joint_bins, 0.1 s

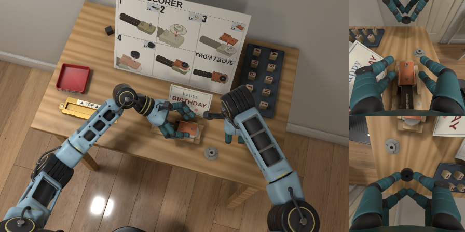R joints 87 24 -81 72 -102 101 -145, 566 -147 919, 3 -14 -99, 98 21 0, 21, tips 18 -18 131, 19 19 131, -19 6 127, -19 -6 127. L joints 38 19 -31 78 -95 73 -152, 550 7 867, 7 -86 -50, -100 -8 0, 51, tips 19 34 131, 19 -34 131, -19 -34 131, -19 34 131. Torso joints 631. Base. Camera 177 -91 1964, 33 12 -94, 35 -94 0

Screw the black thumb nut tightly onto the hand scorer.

128 121 127 125 127 126 125 15 128 128 128 128 128 128 128 128 128 128 128 128 129 130 129 130 130 130 129 95 128 128 128 128 128 128 128 128 128 128 128 128 128 128 128 128
